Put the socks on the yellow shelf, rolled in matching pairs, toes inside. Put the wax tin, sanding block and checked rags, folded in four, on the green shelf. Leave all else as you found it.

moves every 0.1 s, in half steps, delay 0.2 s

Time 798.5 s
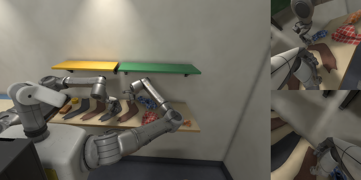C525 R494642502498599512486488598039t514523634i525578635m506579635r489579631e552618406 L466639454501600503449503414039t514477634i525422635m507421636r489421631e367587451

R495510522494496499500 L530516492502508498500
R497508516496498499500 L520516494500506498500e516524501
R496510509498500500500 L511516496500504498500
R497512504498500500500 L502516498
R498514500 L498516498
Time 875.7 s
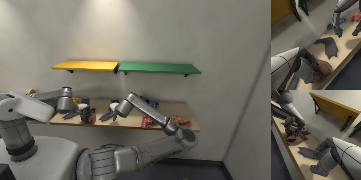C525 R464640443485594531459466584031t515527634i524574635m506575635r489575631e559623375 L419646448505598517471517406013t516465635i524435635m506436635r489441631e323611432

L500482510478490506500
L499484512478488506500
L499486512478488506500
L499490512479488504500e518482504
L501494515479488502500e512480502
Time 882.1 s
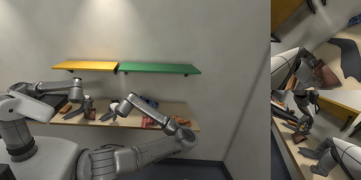C525 R464640443485594531459466584031t515527634i524574635m506575635r489575631e559623375 L419637460499598517505517402051t513483634i525416635m507416635r489415631e334591433

L495518497502506500500i500494500r500494500
L495520497500506498500m500497500
L495520497500504498500
L496520497500502500500
L498518498
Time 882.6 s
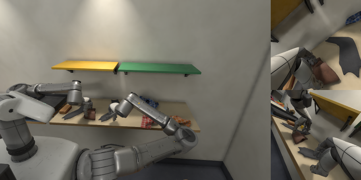C525 R464640443485594531459466584031t515527634i524574635m506575635r489575631e559623375 L418642460500598518501518402065t512490634i525408635m507408635r489407631e331594433

L498518498
L498518498
L498516498
L498514498
L498512498
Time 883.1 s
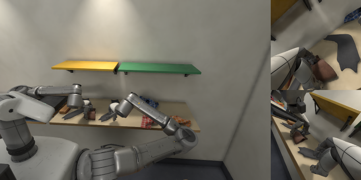C525 R464640443485594531459466584031t515527634i524574635m506575635r489575631e559623375 L418647460500598518500518402066t512490634i525408635m507408635r489407631e331597433

L498508500
hold
L498500498
hold
hold
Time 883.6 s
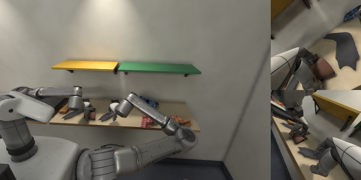C525 R464640443485594531459466584031t515527634i524574635m506575635r489575631e559623375 L418649460500598518500518402065t512490634i525408635m507408635r489407631e331598434

L498500502t500499500i500502500m500502500r500502500
L497500504502500500500t501496500i500505500m500505500r500505500
L497500504t501492500i500508500m500509500r500509500
L499500504504500499500t502489500i500510500m500510500r500511500
L499500504504500499500t502490500i500511500m500511500r500511500
L497500504504500499500t502490500i500512500m500511500r500511500
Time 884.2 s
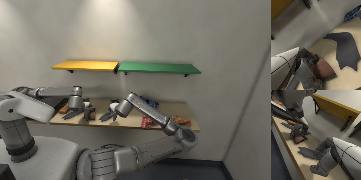C525 R464640443485594531459466584031t515527634i524574635m506575635r489575631e559623375 L418649461500598519500519402052t513484634i525415636m507416635r489416631e331598434

L497500504504500499500t502490500i500512500m500512500r500511500
L497498504506500499500t502490500i500508500m500510500r500507500
L499498504t501491500i500506500m500505500r500505500
L499498504504500501500t501496500i500504500m500504500r500504500
L499500504504500501500t500500499i500502500m500501500
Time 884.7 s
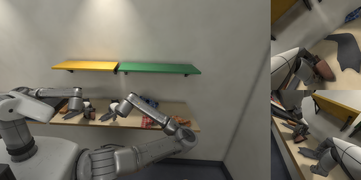C525 R464640443485594531459466584031t515527634i524574635m506575635r489575631e559623375 L418650462500597523500523403024t515470635i525430636m507430636r489429631e331598434

L497500504504500499500t501487496i499509497m500506498r500506500
L497500504504500499500t502476492i498514495m500508497r500507500
L497498504506500499500t502476492i498514495m500508497
L499498504506500501500t501484495i499510497
L499498504506500501500t500488497i499508498m499504499
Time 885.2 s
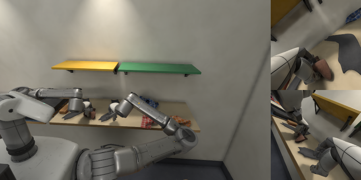C525 R464640443485594531459466584031t515527634i524574635m506575635r489575631e559623375 L418649464500596527500527404010t517462632i525435634m507435635r489437632e331598434

L497498504t500491497i499507498
L498498502504500499500t500493498i499506498r500502500
Lt500496499i499505499m500503499
L498498500t500497500i499503500m500502500
Lt500499500
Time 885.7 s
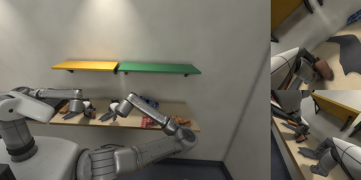C525 R464640443485594531459466584031t515527634i524574635m506575635r489575631e559623375 L418649465500595531500531405012t516463633i525435635m506435635r489439632e332598434

Lr500502499
Li500503499
L499500496t500499500i500502500
L500498492
L499498485
L498498481498500500500i500502499r500502500
L499498477498498500500
L500496473498498500500
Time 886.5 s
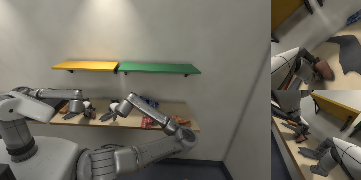C525 R464640443485594531459466584031t515527634i524574635m506575635r489575631e559623375 L418649464500595531500531405015t516466634i525435636m506436635r489440631e332598434

L500496471
L500496471496500501500e510488502
L500496469496498501500e512476502
L500496469496498499500e512474501
L500496471496498499500t500498500e508482500
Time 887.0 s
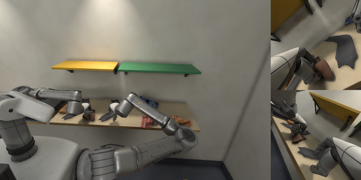C525 R464639443485594531459466584031t515527634i524574635m506575635r489575631e560622374 L419648457500596528501528404015t516467634i525435636m506436635r489441631e335595434

L500494473496498501500
L499494475494498501500
L500492480e506486499
L499492485494500499500e507478495
L500494490492498500500e503478496
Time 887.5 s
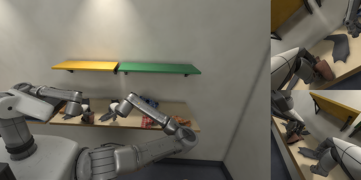C525 R464640443485594531459466584031t515527634i524574635m506575635r489575631e560622374 L419648450499597524503524403015t516467635i525436636m506436635r489441631e337591434

L499492496492498500500e496484497
L498488502488498499500e493490496
L497486505484498499500
L496484509480496498500
L496482511476496499500
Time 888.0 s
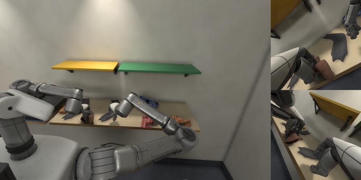C525 R464640443485594531459466584031t515527634i524574635m506575635r489575631e560622374 L419646448499599516504516401015t516467635i525436636m506436635r489442631e336586433

L495482515474496499500
L495484515474496499500
L495490515474496497500
L494494517476496497500
L493498521478496497500
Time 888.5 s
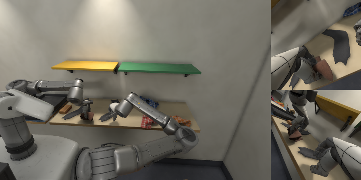C525 R464640443485594531459466584031t515527634i524574635m506575635r489575631e560622374 L419642451500600493508493401015t516467635i525436635m506436635r489442631e333587432

L493500523478494497500
L493502525478494497500
L493502525478496495500
L493504523480496496500
L493508521484496497500
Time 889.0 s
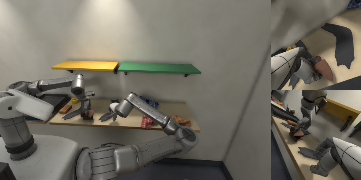C525 R464640443485594531459466584031t515527634i524574635m506575635r489575631e560622374 L417642457503596472512472405015t516467635i525436635m506436635r489442631e332592433

L494512517486498499500
L495512515486498499500
L496512511488498498500
L496510507492498498500
hold
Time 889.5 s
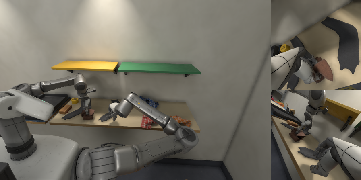C525 R464640443485594531459466584031t515527634i524574635m506575635r489575631e560622374 L416644461506590458514457411015t516467635i525436635m506436635r489442631e333596434

hold
hold
hold
hold
hold
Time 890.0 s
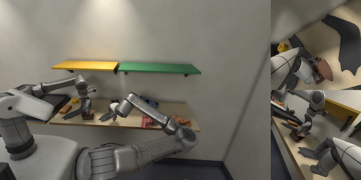C525 R464640443485594531459466584031t515527634i524574635m506575635r489575631e560622374 L416646462507589456514455412015t516467635i525436635m506436635r489442631e334597434

hold
L498498502506500501500i500501500
L497496505514500501500t500501499i500497500m500496500r500494500
L497496505518500502500t499506499i500491500m500490500r500487500
L497496505518500502500t499508499i500488500m500488500r500483500
L496498507518500504500t499507500
L496498509516500503500r500493500
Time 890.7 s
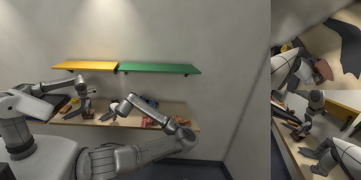C525 R464640443485594531459466584031t515527634i524574635m506575635r489575631e560622374 L416645464506594466514465407027t515472634i525428636m506428635r489430631e333594434

L496498507516500501500r500497500
L496498507516500501500
L496498509516500501500
L498498510514500503500
L496500509514500503500
